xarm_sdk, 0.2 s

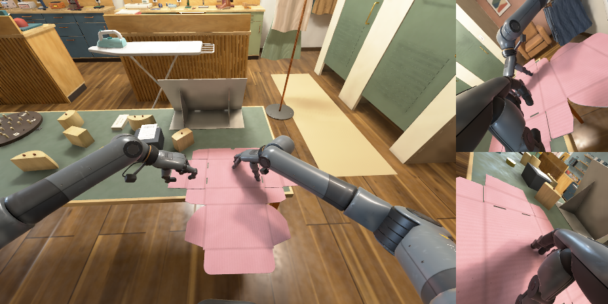R 611 -52 17, 0 3 -100, 59 81 2, 96, tips 17 -13 122, 29 106 123, 6 106 124, -18 107 121. L 505 186 94, 4 -13 -99, -27 95 -14, 26, tips 17 -17 107, 27 -75 109, 6 -44 75, -13 -40 67. Base. Head 3 46. Camera 126 4 627, 70 3 -71, 5 -100 0
right.set_servo_cartesian([610.9, -51.5, 16.6, 178.7, -1.0, 144.1])
right.set_gripper_position(850)
right.move_thumb(16.9, -12.8, 121.9)
right.move_index(29.1, 106.0, 123.5)
right.move_middle(5.6, 106.1, 123.6)
right.move_ring(-18.0, 106.9, 121.1)
left.set_servo_cartesian([504.7, 185.9, 93.6, -171.9, 0.3, -163.9])
left.set_gripper_position(226)
left.move_thumb(17.4, -17.4, 107.2)
left.move_index(26.5, -74.8, 109.1)
left.move_middle(5.6, -44.0, 75.1)
left.move_ring(-13.1, -40.4, 66.8)
base.move(0.0, 0.0, 0.0)
head.move(2.8, 45.7)

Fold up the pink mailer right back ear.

right.set_servo_cartesian([610.6, -53.2, 5.9, 180.4, -1.6, 143.9])
right.move_thumb(16.8, -12.7, 121.9)
right.move_index(29.1, 105.9, 123.5)
right.move_middle(5.6, 108.0, 124.6)
right.move_ring(-18.0, 106.8, 121.1)
left.set_servo_cartesian([506.2, 186.2, 48.8, -172.0, 0.1, -165.8])
left.set_gripper_position(223)
left.move_thumb(17.2, -17.2, 107.2)
left.move_index(26.5, -74.8, 109.4)
left.move_middle(5.6, -44.0, 74.3)
left.move_ring(-13.1, -40.4, 67.0)
